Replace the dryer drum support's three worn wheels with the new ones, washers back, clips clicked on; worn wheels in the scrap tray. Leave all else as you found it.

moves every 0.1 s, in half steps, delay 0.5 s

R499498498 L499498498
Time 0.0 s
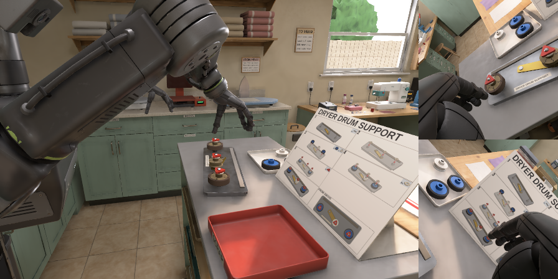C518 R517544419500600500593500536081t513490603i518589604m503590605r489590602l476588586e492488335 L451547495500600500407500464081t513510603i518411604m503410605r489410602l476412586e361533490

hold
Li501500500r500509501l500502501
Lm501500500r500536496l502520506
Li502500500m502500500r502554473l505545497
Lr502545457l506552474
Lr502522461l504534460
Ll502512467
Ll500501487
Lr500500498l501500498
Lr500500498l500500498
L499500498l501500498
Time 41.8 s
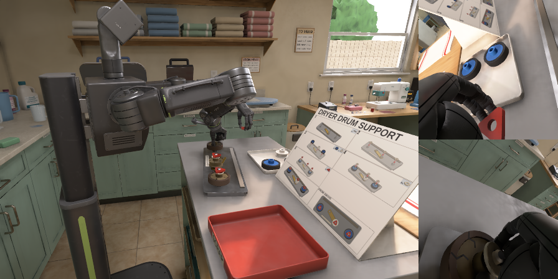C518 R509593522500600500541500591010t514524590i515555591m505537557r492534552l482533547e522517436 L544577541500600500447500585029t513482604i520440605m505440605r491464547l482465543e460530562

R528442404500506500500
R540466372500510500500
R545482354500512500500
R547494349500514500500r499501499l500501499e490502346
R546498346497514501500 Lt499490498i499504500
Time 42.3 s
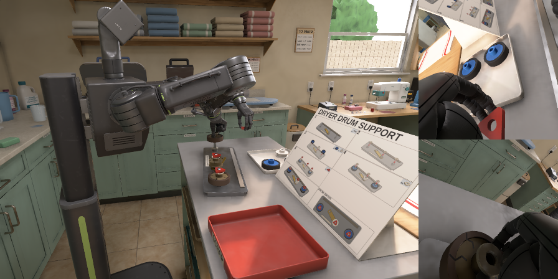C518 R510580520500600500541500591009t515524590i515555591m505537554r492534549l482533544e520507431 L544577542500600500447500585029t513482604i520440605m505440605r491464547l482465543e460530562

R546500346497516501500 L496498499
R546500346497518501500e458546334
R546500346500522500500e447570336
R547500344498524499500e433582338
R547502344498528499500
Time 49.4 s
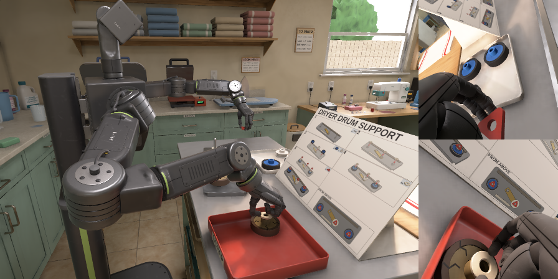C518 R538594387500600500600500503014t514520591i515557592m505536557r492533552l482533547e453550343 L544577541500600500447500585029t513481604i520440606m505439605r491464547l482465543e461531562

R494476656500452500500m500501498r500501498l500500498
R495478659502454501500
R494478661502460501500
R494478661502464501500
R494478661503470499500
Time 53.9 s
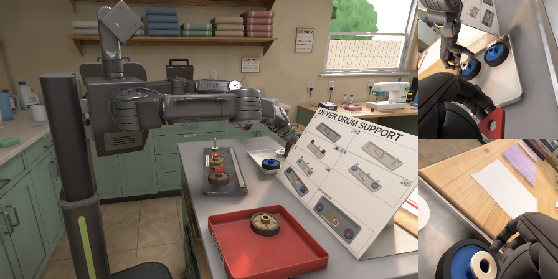C518 R590596487500600500598500519022t513516591i513563592m505537557r492534549l482534545e525530422 L544577541500600500447500585029t513481604i520440606m505439605r491464547l482465543e460530562

R498520499
R498520499r500500502
R497514501
hold
hold
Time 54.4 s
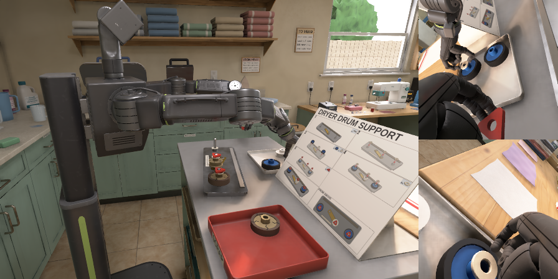C518 R590597487500600500598500519022t513515591i513563591m505537562r492534553l482533549e525530422 L544577541500600500447500585029t513481604i520440606m505439605r491464547l482465543e460530562

Rm500500501
R496502499t500503500i500497500
Rt501509500i501492501
Rt501512500i501488501
Rt500502499i500499499
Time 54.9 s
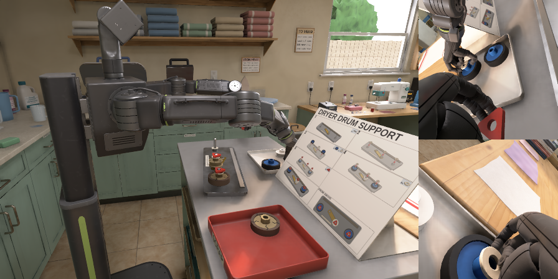C518 R590600487500600500598500519022t513515591i513563591m506537561r492534555l482533550e525532423 L544577541500600500447500585029t513481604i520440606m505439605r491464547l482465543e460530562

Rt500502498i500499498m500500499r499500498l500500499
Rt501504497i501498497m500500497l500500498
R498498499r500500497l501500498
R498478499t501507498i501495499m500500497l501500498
R496452500i501495499r500500498l501501498
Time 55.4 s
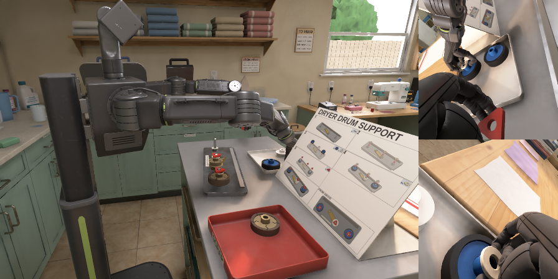C518 R590600487500600500598500519012t513522591i514555592m506537561r492534555l482533550e525532423 L544577541500600500447500585029t513481604i520440606m505439605r491464547l482465543e460530562

R486418503m500500497r500500498l500500498 Lt500491498m501505498
R469398509500498500500t501506498i501494498r500500498l500500498
R432408521m500500498r500500498l500500498
R397434535500496500500m500500498r500500498
R369460546t500506498r500501498l500501498e494454493
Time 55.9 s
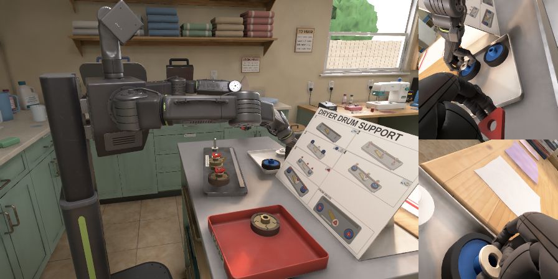C518 R591598487500600500598500519010t514523590i515555591m506537557r492534552l483533547e525531423 L545577541500600500447500585029t513481604i520440606m505439605r491464547l482465543e460530562

R357474550500496500500m500501498e494460504
R350480552499494502500
R347484553499494502500
R347484553r499501499l500501499
R347486553499494502500e486456554
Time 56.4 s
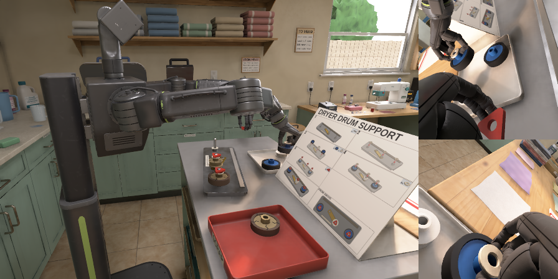C518 R578584491501600500598499521010t515524590i515555591m506537554r492534549l482534544e525521418 L544577541500600500447500585029t512482604i520440606m506440605r491464547l482465543e460530562

R347484553e476438568
R347484553500494500500e467428582
R350486552e457426591
R358488546497496501500e456438588
R381490538497496501500 Lt502490498m499505499
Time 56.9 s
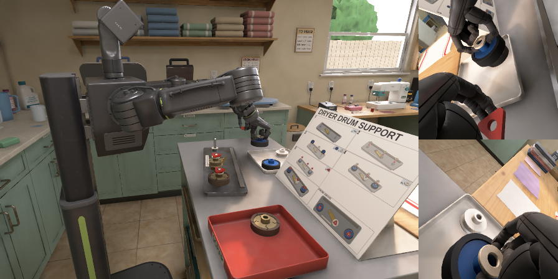C518 R550580501500600500597500523010t514524590i515555591m506538553r491535547l482535543e523514422 L544577541500600500447500585029t512482604i520440606m506440605r491464547l482465543e460530562

R408492529
R442494517
R469496508
hold
hold
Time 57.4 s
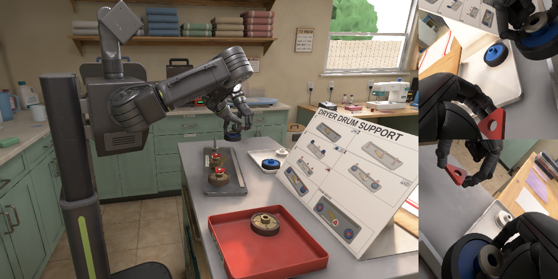C518 R523578511501600500596499527010t514524590i515555591m506538553r491535547l482535543e516501438 L544577541500600500447500585029t512482604i520440606m506440605r491464547l482465543e460531562

hold
hold
hold
hold
R500500496
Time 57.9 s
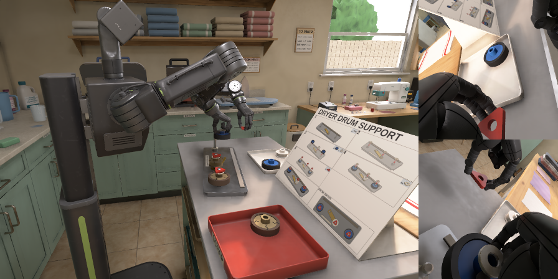C518 R516577514500600499596500527010t514524590i515555591m506538553r491535547l482535543e514500442 L544577541500600500447500585029t513482604i520440606m505440605r491464547l482465543e460531562

hold
Lt500490499
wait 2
R487498512
R473500526
R458502542e476496553
R452504548e465488564
R462512539e468490556
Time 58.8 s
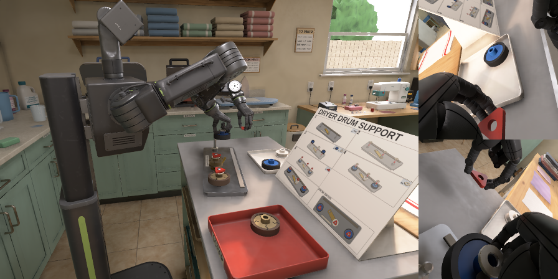C518 R516578513500600499596500527010t514524590i515555591m506538553r491535547l482535543e514500442 L544577541500600500447500585029t513482605i520440606m505440605r491464547l482465543e460531562

R473522526
R485528511
R493532502
R498540499
R499546497
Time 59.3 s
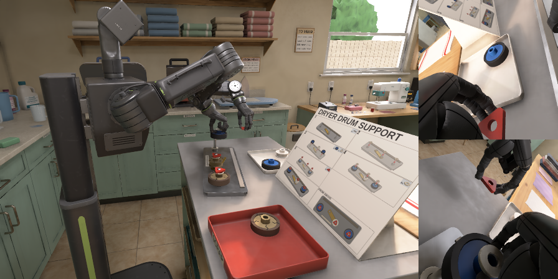C518 R511578519500600499596500527010t514524590i515555591m506538553r491535547l482535543e510499450 L544577541500600500447500585029t513482605i520440606m505440605r491464547l482465543e460530562

R498544499
R499538497
R499530497 Lt499490498m500504499
R499526497e509530504
R499520497
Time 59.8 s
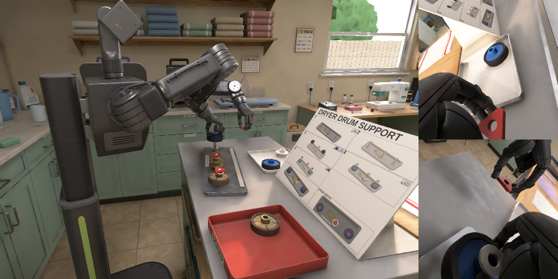C518 R509584522500600499596500527010t514524590i515555591m506538553r491535547l482535543e509502455 L544577541500600500447500585029t513482605i520440606m505440605r491464547l482465543e460530562

R499512497t500504499i500495498r500501500
Rt500501499i500498499
Rt500499500i500501500r500499500
Rt500499500r500499500 Lt502490498
Rt499498500i500502500
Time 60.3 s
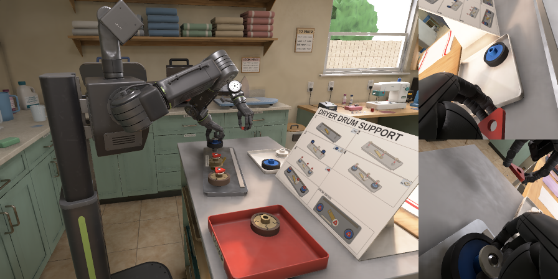C518 R509591522500600499596500527010t514524590i515555591m506538553r491535547l482535543e510507456 L544577541500600500447500585029t512482605i520440606m505440605r491464547l482465543e460531562

Rt500497500i500502500
Rt499494501i499506500m500500502r500500501l500500501
Rt499493500i499506500r500500503l500499503
Rm500499507r500499503l501497504
Rt500498499m500497508r500499506l500499503
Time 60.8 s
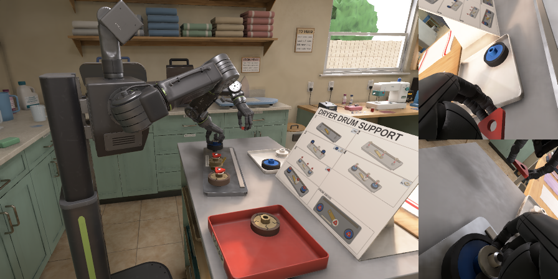C518 R509593522500600499596500527013t514522591i515557591m506538553r491535547l482535542e510508456 L544577541500600500447500585029t512482605i520440606m506440605r491464547l482465543e460531562

R498496499m499499510
R498482499m499501509l500500501
R498460499t500498500i499502500r500500502l500500502
R499436497m500501504
R505420493500502500500m500500499r500500501
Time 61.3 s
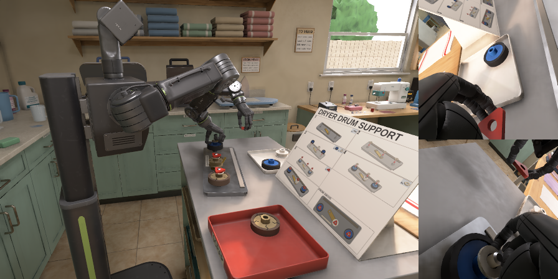C518 R509592522500600500596500527023t513515591i514563591m506537556r491534550l482533546e510508456 L544577541500600500447500585029t513482605i520440606m506440605r491464547l482465543e460531562

R530422477500508500500i500501500m501500497l501500501
R559430456500514500500m500500496 L495498496
R588446437500518500500 L483498487
R603456426502520501500l500500501 L468500477500498500500
R612464421500522500500e518474419 L440502460500496500500
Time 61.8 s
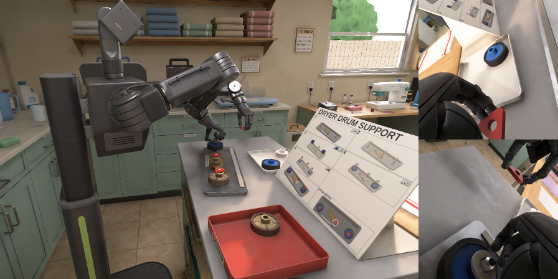C518 R509587522500600500596500527025t513513590i513565591m505537567r492534555l481533548e510503454 L544577541500600500447500585029t513482605i520440606m506440605r491464547l482465543e460531562

R612466419500522500500e507468426 L416504446500494500500
R614466419501524498500e505472431 L398504437498494499500e427478562
R612464421501522498500 L387506431498494499500
R611466422501522498500 L388504429498494499500
R605470427500520500500 L393506432499494502500
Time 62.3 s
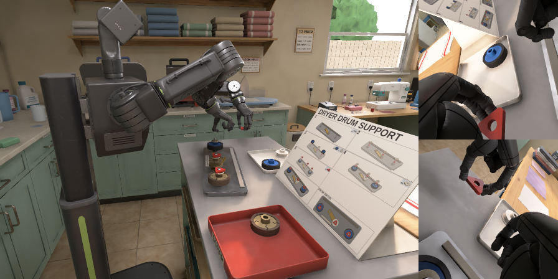C518 R522575513500600500598500518026t513513590i513566591m505537563r492534555l482533549e514498440 L542578540500600500447500585029t513482605i520440606m506440605r491464547l482465543e457530566

R588476437498518499500 L413504443
R565480452498514499500 L435504458499496502500e468484518
R539488470 L459502474
hold
hold
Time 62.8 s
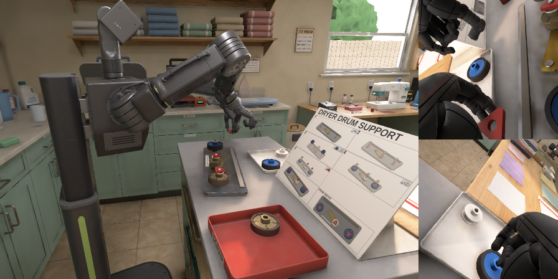C518 R543569499500600501600500504026t513513590i513566591m505537563r492534555l482533550e515494426 L524579528501600500443500582029t513482605i520440606m506440605r491464547l482465543e443525577

hold
hold
L498498499
L496498500
L483502504t501492498i500503499m500503499
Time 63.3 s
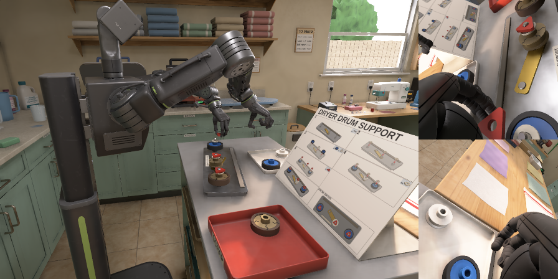C518 R554566491500600500600500496026t513513590i513566591m505537563r492534555l482533550e516495422 L513579522500600500441500581029t513482605i520440606m506440605r491464547l482465543e439523579

R498498499 L471508508t500494498r500500501
L466518511l500501501
L469526509t500495499m499503499r500501502l500501502
L478524507i500502500r500501502
L489520502t500495500m500502500r500501502l501501502
L494514500r500500502
L496510499t500496500
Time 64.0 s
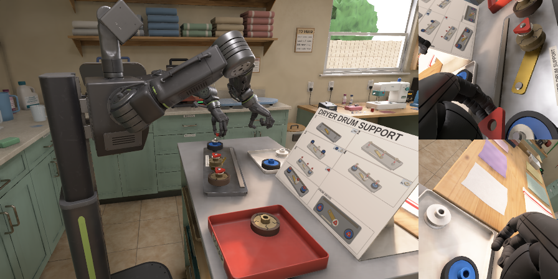C518 R554566491500600500600500496026t513513590i513566591m505537563r492534555l482533550e516495422 L511580522500600500441500581030t513482604i520440605m506439605r491464548l482465543e436524581

Lm500502499r500500501l500500501
Lt500497499
L498502499t500499500i500501500m500501500
Lt500501500i500499500m500499500r500500499l500500499
Li500498500m500498500
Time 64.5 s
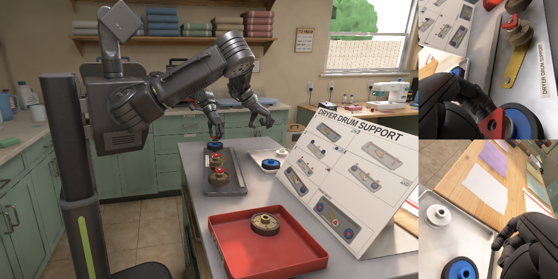C518 R554566491500600500600500496026t513513590i513566591m505537563r492534555l482533550e516495422 L508584524500600500441500581030t513482605i520440606m505439606r492465551l482467546e434526582

Lt500502500i500497500m500498500
Lt500503500i500497500m500497500
Lt500504500i500496500m500497500r500500501l501500501
Lm500498500r500500502l500500501
Ll500500502
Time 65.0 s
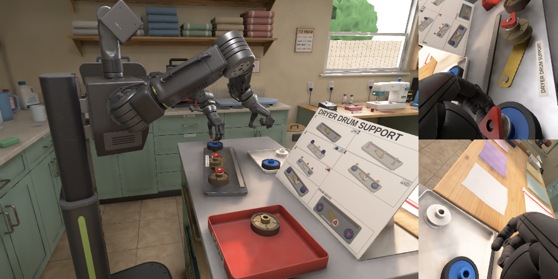C518 R554566491500600500600500496026t513513590i513566591m505537563r492534555l482533550e516495422 L508585524500600500441500581031t513483605i520440606m505438606r492465551l482467546e434526582

Li499500500r500500502l500500502
L499496497t500499500l500500502
L499486497r500500502
L499474497l500500501
L498474499
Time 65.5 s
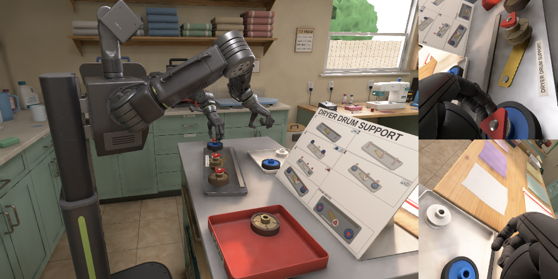C518 R554566491500600500600500496026t513513590i513566591m505537563r492534555l482533550e516495422 L508585524500600500441500581040t512487605i520434606m506435605r492466552l482467547e434526582

Lr500500501l501500501
L496492499
hold
Lr500501501
hold
Lt500497500i500503500m500503500
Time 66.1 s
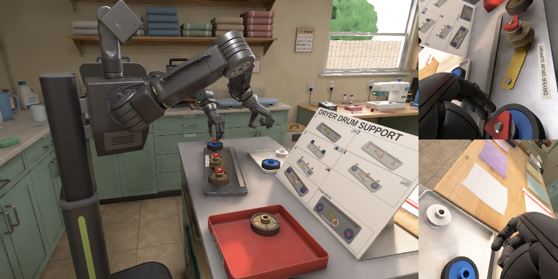C518 R554566491500600500600500496026t513513590i513566591m505537563r492534555l482533550e516495422 L508582524500600500441500581039t513486605i520435606m506435605r492466554l482467549e434525582

Lt500491500i500509500m500509500
Lt500488500i500512500m500512500
Lt500494499i500504499m500503499
Lt502481494i499510497m499509497r500500498l500500499
Lt500497500i500503500m500504500r500499500l500501500
Lt501489497i500507499m500507498r500500499
Lt499507502i501498501m500499501r500500501l500500501
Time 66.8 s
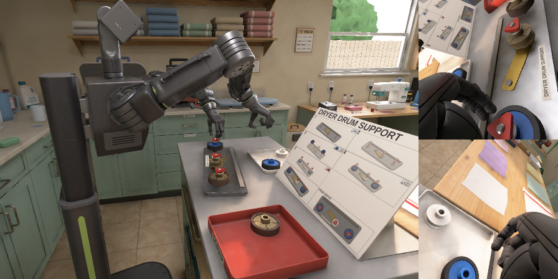C518 R554566491500600500600500496026t513513590i513566591m505537563r492534555l482533550e516495422 L508581524500600500441500581029t513481605i520440606m506440606r492467556l482467550e434525582

Lt500496499i500503499m500503499r500500499
L500504496t499506502i500498501m500498502r500500501
L500508496m500499501
L500514496
L500516496
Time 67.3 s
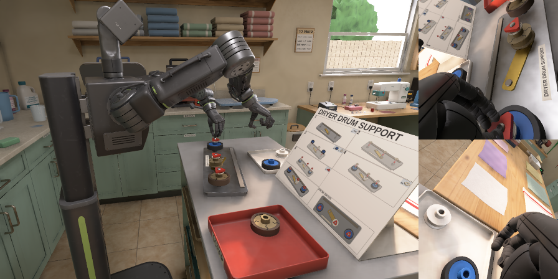C518 R554566491500600500600500496026t513513590i513566591m505537563r492534555l482533550e516495422 L508581524500600500441500581007t513469603i520449605m505449604r492466555l482467550e434525582

L499520497e508504497
L499520497
L498526499
L498530499i501499500
L497530501i501498501
L497530501t501499500i501497501
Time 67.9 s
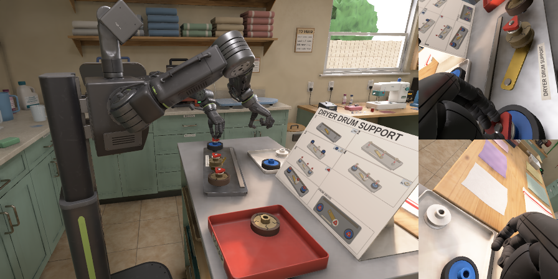C518 R554566491500600500600500496026t513513590i513566591m505537563r492534555l482533550e516495422 L508583523500600500441500581012t512473604i519449605m505448605r492466556l482467550e434525582

hold
Li501496501m500498501
hold
Lt501498500i501495502m501497502
L498526499t501497500i501497501m500498501
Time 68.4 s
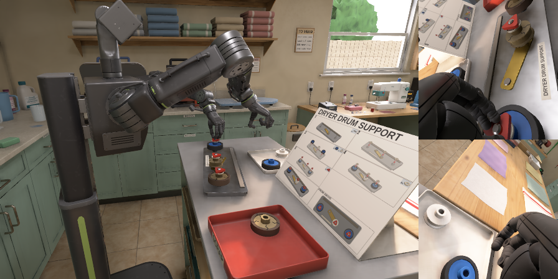C518 R554566491500600500600500496026t513513590i513566591m505537563r492534555l482533550e516495422 L508584523501600500441501581013t512474604i519450605m505449604r492466556l482467550e435525581

L498512499t501492498i500501500m500502500r500500498l500500499
L497492497t501489497i500502500m500503499
L497472486499502502500t501494498i500498500m500499500
L498452467t500507501i500491501m500491501r500500501
L494452431500506500500t500518502i500486501m500485501l500500501e531468480
L494468397500508500500t500518502i500488501m500487501e553466467
L495488372500508500500i500493500
L497498362500508500500
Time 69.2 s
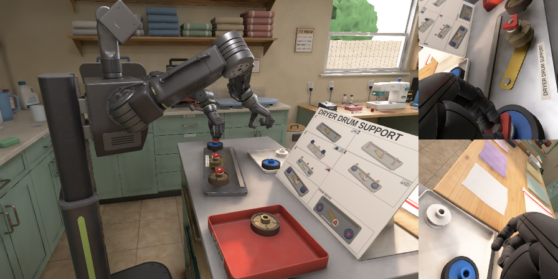C518 R555566491500600500600500496026t513513590i513566591m505537563r492534555l482533550e516495422 L508583523500600500441500581004t513467602i520450604m505450604r492466554l482467549e435525581

L498500360498508499500
L494502359498508499500e584478427
L493502362498508499500
L493502371498508499500
L496502393
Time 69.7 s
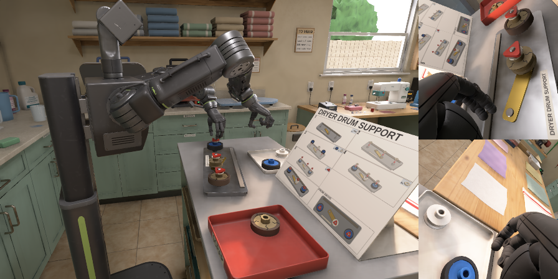C518 R554566491500600500600500496026t513513590i513566591m505537563r492534555l482533550e516495422 L508578505500600500445500583038t513486605i520436605m505435605r492466556l482467550e444519575

L496500419
L495500451501502498500
L497500475501502498500
hold
hold
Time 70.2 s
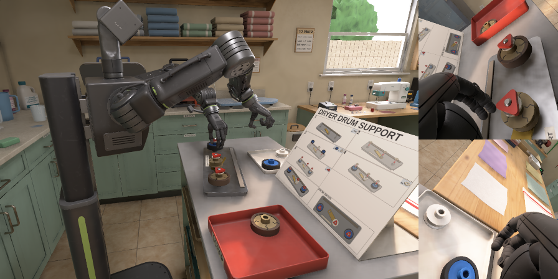C518 R554566491500600500600500496026t513513590i513566591m505537563r492534555l482533550e516495422 L508578480499600500449500586039t513487605i520435605m505435605r492466556l482467550e459515562

hold
hold
hold
hold
L497500501
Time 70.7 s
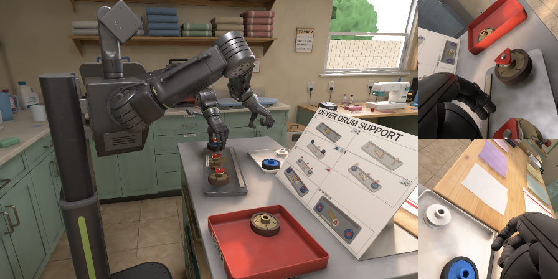C518 R555566491500600500600500496026t513513590i513566591m505537563r492534555l482533550e516495422 L508578474500600500450500587039t513487605i520435605m505435605r492466556l482467550e462515557

hold
hold
L496516505500494500500
L495534507500488500500
L493544506500486500500e502508501
L494542504e506512496
L495530502e503506499
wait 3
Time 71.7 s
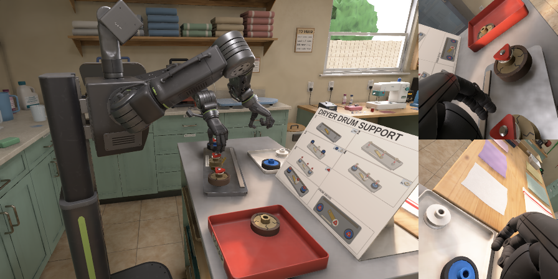C518 R555566491500600500600500496026t513513590i513566591m505537563r492534555l482533550e516495422 L508582475500600500446500584039t513487605i520435605m505435605r492466556l482467550e462516557

hold
Lt500493500i500505500m500506500
Lt500487500i500511500m500511500
Lt500493500i500507500m500507500
Lt500497499i500501499m500500499r500500499l501500499
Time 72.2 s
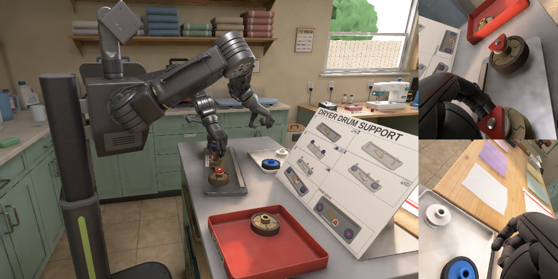C518 R555566491500600500600500496026t513513590i513566591m505537563r492534555l482533550e516495422 L507586475500600500445500583039t513487605i520435605m505435605r492466556l482467550e463516557

Lt501493498i499502499m500501498r500500497l501500498
hold
L497492501t501490498i499506499m500506499l501500498
L498478499t500491498r500500498l500500498
L498462510i500507499r500500498
L500448528r500500498l500500498
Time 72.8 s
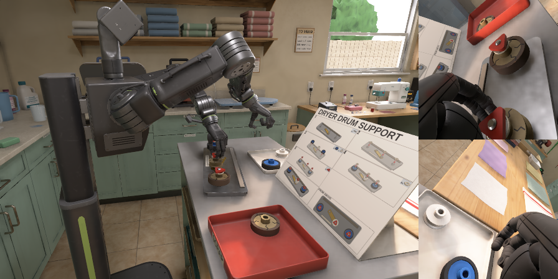C518 R555566491500600500600500496026t513513590i513566591m505537563r492534555l482533550e516495422 L507586475500600500445500583031t513482605i520439605m505438606r492466555l482467550e463516557

L501450560
L503466598r500500498l500500498
R488502498500502500500 L505482626
R469506490500506500500 L507494644e419532583
R443514480500512500500 L507498650t501490498i499505499r500499498l500499498e418534576
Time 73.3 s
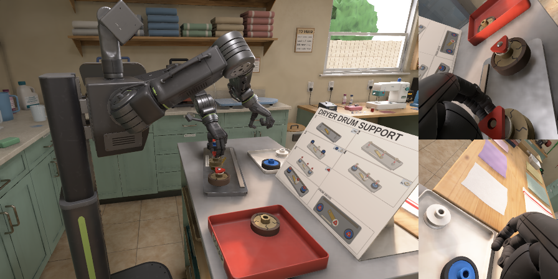C518 R555566491500600500600500496026t513513590i513566591m505537563r492534555l482533550e516495422 L507583476500600500445500583029t513481604i520439605m506439605r492466551l482467547e461514558

R414522467500520500500 L506498652e419532566
R392530459500524500500e482470508 L506498648e425534555
R377534453500528500500e470456523 L506500646e434534545
R371536451500530500500e459444540 L507500629r499499499l500499500e444530534
R368538448500532500500e457448550 L505500605e459522523
